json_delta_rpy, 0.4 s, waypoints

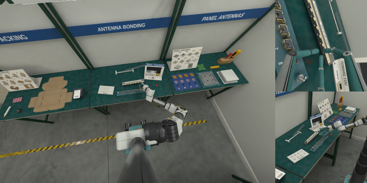R 643 -150 49, 75 25 -62, 57 -72 40, 14, tips 0 -14 199, 11 7 200, -12 7 199. Base. Camera 37 -18 1160, 41 -6 -91, -16 -99 0

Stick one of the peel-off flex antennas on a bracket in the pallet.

{"arm": {"position": {"x": 17.2, "y": -0.8, "z": -2.7}, "rotation": {"roll": 0.5, "pitch": -0.3, "yaw": -0.4}, "thumb": {"thumb_x": 0.0, "thumb_y": -0.4, "thumb_z": 0.1}, "index": {"index_x": 0.2, "index_y": 0.2, "index_z": 0.1}, "middle": {"middle_x": -0.1, "middle_y": 0.0, "middle_z": 0.2}}}
